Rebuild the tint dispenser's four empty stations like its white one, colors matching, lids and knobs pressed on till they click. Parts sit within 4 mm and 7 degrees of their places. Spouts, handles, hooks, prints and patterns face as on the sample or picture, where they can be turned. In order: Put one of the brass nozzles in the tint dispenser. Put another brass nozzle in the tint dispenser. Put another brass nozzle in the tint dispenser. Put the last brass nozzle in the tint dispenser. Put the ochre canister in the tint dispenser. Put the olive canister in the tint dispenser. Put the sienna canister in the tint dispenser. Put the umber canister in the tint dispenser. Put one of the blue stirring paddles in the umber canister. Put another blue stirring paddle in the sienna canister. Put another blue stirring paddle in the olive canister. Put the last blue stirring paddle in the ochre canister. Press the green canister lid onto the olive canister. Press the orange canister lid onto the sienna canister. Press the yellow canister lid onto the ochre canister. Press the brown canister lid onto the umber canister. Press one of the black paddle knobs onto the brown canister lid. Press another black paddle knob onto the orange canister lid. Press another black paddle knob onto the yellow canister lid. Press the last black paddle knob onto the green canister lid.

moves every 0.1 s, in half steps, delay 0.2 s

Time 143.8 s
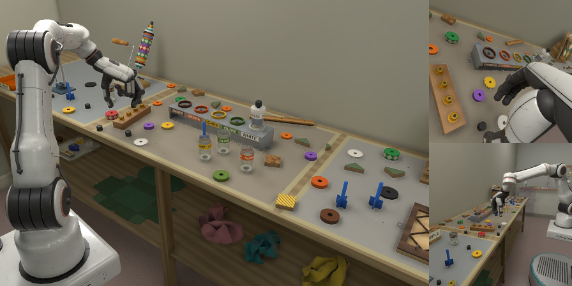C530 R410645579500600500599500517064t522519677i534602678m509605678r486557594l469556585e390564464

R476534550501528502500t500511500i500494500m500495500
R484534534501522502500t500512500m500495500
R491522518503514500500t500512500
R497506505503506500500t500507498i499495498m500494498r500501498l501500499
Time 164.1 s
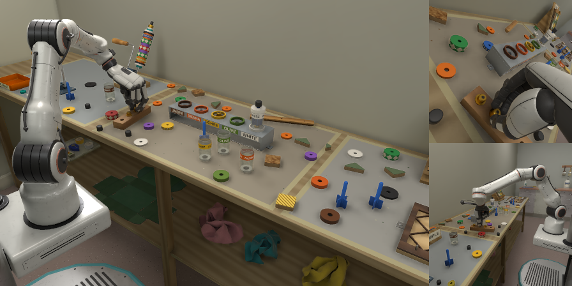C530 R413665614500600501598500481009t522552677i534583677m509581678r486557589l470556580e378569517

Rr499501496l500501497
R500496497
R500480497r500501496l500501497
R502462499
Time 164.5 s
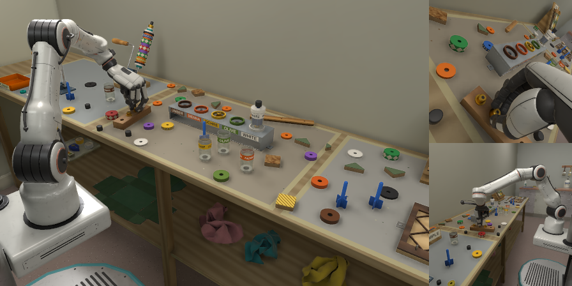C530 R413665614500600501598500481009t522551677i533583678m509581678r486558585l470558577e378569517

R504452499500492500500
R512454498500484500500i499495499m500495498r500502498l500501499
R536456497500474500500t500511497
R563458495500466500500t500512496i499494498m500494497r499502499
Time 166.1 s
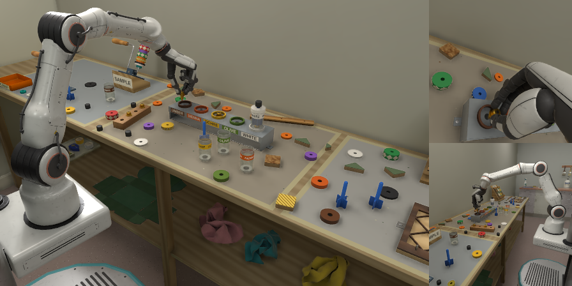C530 R466646612500600500589500545009t521552676i534583678m509581678r485560580l469560573e395561501

R500498497
hold
R500500497
R499510498
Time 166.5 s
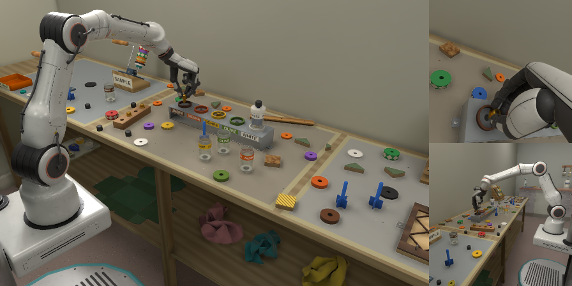C530 R468648612500600501589500546009t521552676i534583678m509581678r485560580l469560573e396561501

R500520500
R502524499
R500522497
R500518497
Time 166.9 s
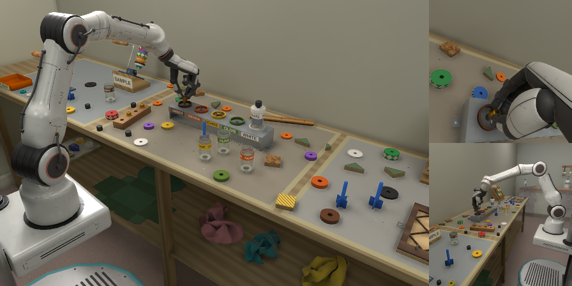C530 R468651612500600501589499546009t521552676i534583678m509581678r485560580l469560573e396562502

R499516498
hold
hold
Rt500510497m499495498r500501499
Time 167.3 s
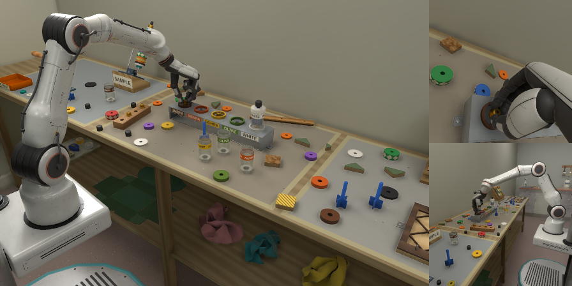C530 R468656612500600501589500546009t521552676i534583678m509581678r485560580l469560573e397562503

R500498497
Rt500507498i499496499m500496499
Rt500502500i500499500m500499500r500499500
Rt500499500i500501500m501501500
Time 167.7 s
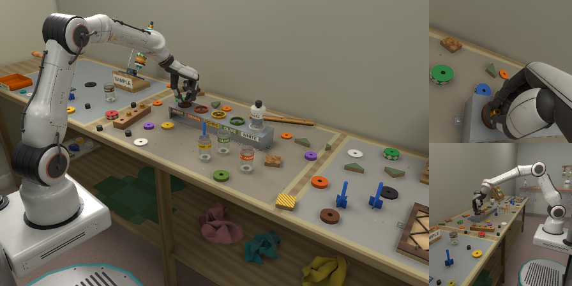C530 R468656612500600501589499546009t521552676i534583678m508581678r486561579l469560572e397562503

Rt500499500i500501500m500502500
Rt500498500i500503500m500503500
Rt500497500i500503500m500503500
Rt500497500i500504500m500504500
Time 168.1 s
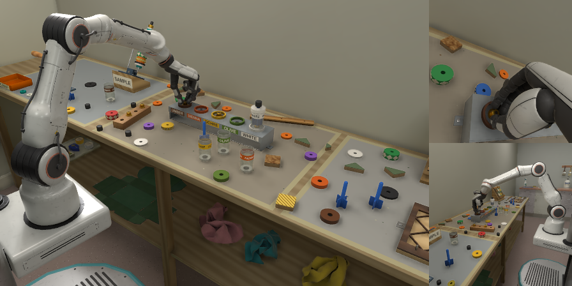C530 R468656612500600501589499546011t521551677i534583678m509582678r486560580l469560573e397562503

Rt500497500m500504500
Rt500497500i500504500
Rt501497500m501503501
Rt501496500
Ri501503501
Rm500502501r500497514l501496512
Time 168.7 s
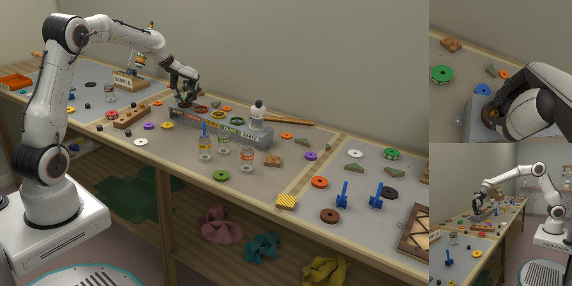C530 R468656612500600501589499546016t521549676i533586677m509585677r486560580l469560573e397562503

Rt500499501m499500500
Rt500504499i500501500m499498499r500499509l501497508
R499498498500498500500t500506499i499500500m499497499r500501499l501500499
R496480498500494500500t500503499i500501500m500499499r500501498l501500498
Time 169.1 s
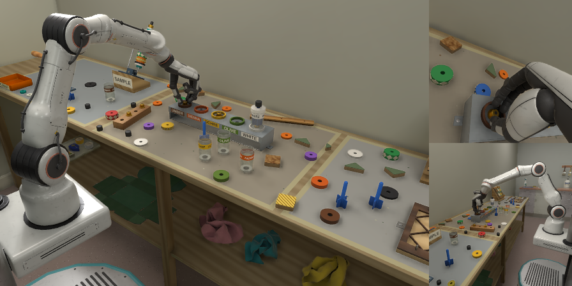C530 R468656612500600501589499546017t522548676i533587677m509586677r486557592l469556583e397562503

R489462499500488500500t500495501i500503501m500504501r500500501l500500501
R459460507500478500500t500490502i501504501m500507502r500500503
R427474515500470500500r500500503l500500503
R407486521500470500500t500495501r500500502
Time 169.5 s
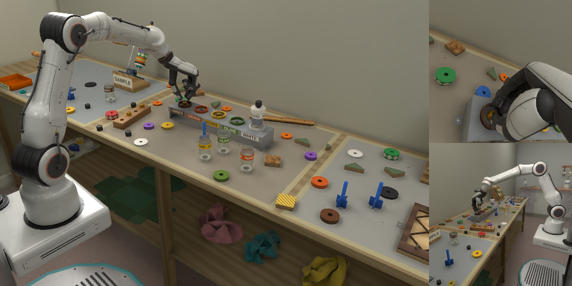C530 R466651613501600501585499552017t522549675i533588677m509586677r486557591l470556583e396561501

R397496522501474502500m500501500
R394504524501478502500
R391506524501478502500
R392512523500476503500
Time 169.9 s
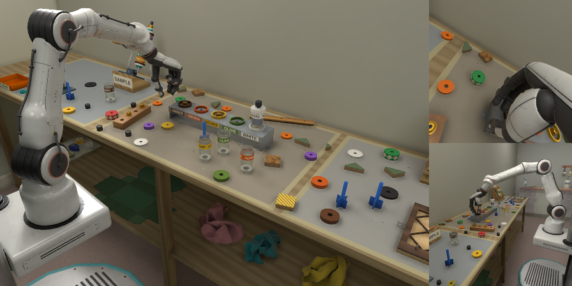C530 R445649618501600501572499569027t521543677i534591678m509590678r486557594l470556585e391558498

R401518521500474503500
R427524515501476502500
R455526508501482502500
R481516502500490503500
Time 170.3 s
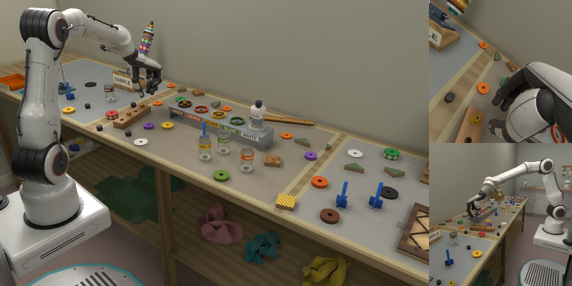C530 R423652624501600500558499581027t522542677i534591678m509590678r486557594l470556585e386558497

R496504498
hold
R500500497501500502500
hold
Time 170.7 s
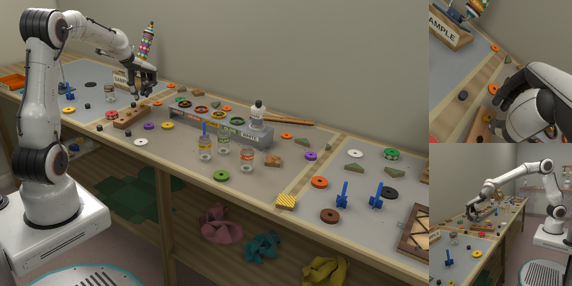C530 R419655625501600500553500585027t522542677i534591678m509590678r486557594l470556585e385558498

R500498497
R500500497
R500514497
R502530499
R502536499
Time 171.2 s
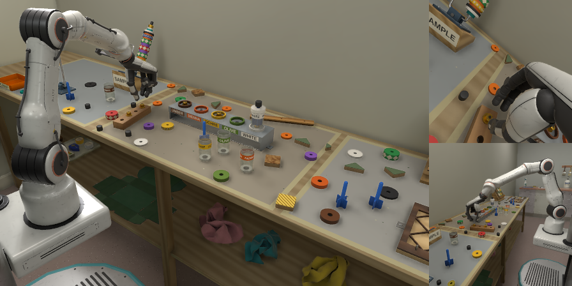C530 R419656625500600501553500585027t522542677i534591678m509590678r486557594l470556585e385558498

R500530497
R500524497
R500516497
R500506497
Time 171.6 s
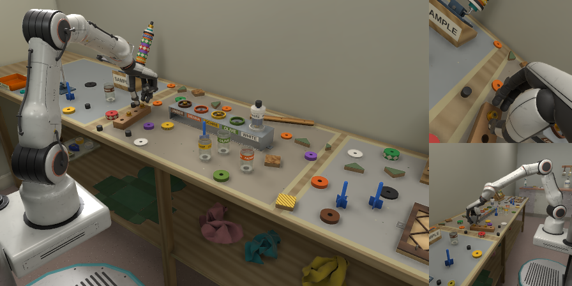C530 R419662625500600500553500585027t522542677i534591678m509590678r486557594l470556585e386559500

hold
hold
Rt500506500i500495500m500495500
hold
Ri500495500m500494500
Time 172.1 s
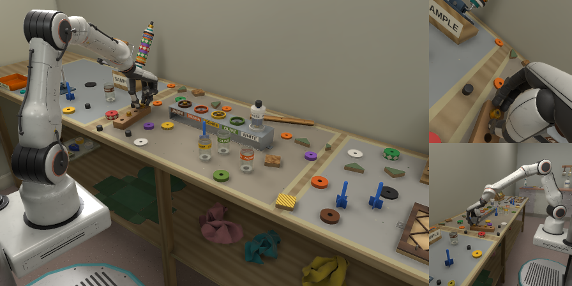C530 R419665625500600500553500585027t522542677i534591678m509590678r486557594l470556585e386559501

Rt500505500i500495500m500494500
Rt500504500i500495500m500494500
Rt500505500i500495500m500494500
Rt500500499i500495500m500500499
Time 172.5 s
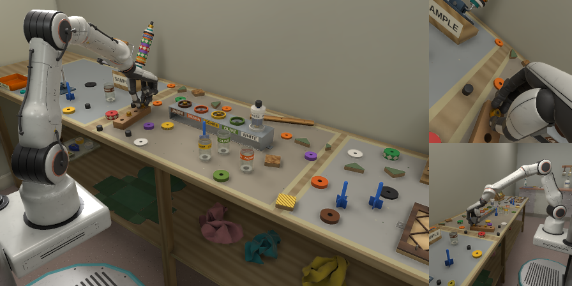C530 R419665625500600501553500585015t522549677i534585678m509584678r486557594l470556585e386559501

Rt500504498i499499499m500498498
Rt500509497i499498498m500496497r500500497l501500497
Rt501514496i499497498m500494498r500500496l501500496
Rt501510498r500500496
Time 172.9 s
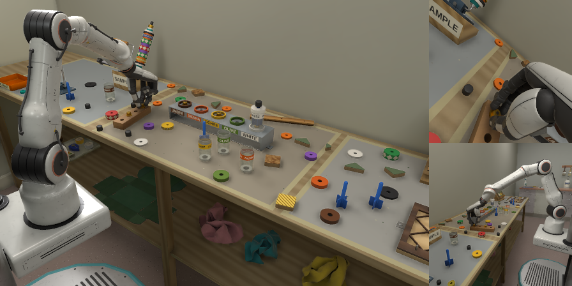C530 R419665625500600501553500585011t522549677i534580678m509582678r486557594l470556585e386559501

Rr500500496l501501496
Rr500500496
Rr500500496l501501497
Rt500509497r500501496l500501497
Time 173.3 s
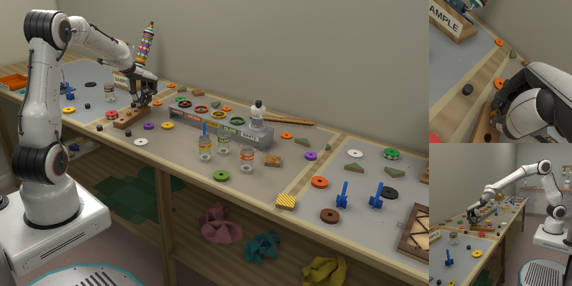C530 R419665625500600501553500585009t522551677i534581678m509581678r486557589l470556581e386559501

R500488497
R500470497r500501496l500501497
R505454496
R512448493500498500500r499501497l500501497
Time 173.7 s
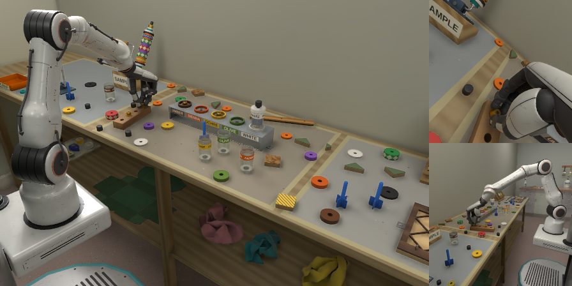C530 R419665625500600500553500585009t522551677i534581678m509581678r486558584l470558576e386559501

R534450485t500511497i499495499r499502498
R564452474500498500500t500512496m500493497r499502498l500501498
R586458464500498500500t500513496i499494498l500501499
R597460460500498500500r500502499
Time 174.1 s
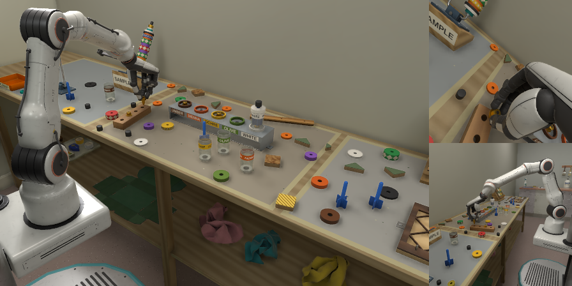C530 R422655623500600501552499585009t522551676i534581678m509581678r486559581l469559573e386558497

R598466459m499493497
R597468460
R599470461500498500500
R598472459
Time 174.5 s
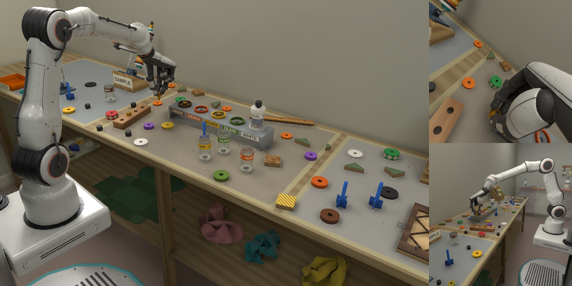C530 R440647617500600501551499586008t522551676i534580678m509581678r486561580l469560572e390556492

R600478458
R600484458500500497500
R598498459500498497500
R595512462
